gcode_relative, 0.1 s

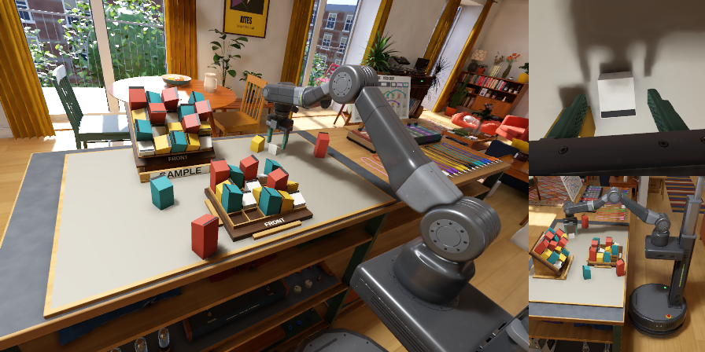R 785 13 61, -1 0 -100, -94 -34 1, 72. Base. Camera -74 625 515, 71 -48 -51, -48 -87 14

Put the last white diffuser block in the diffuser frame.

G91 G1 X-0.1 Y0.1 Z-5.3
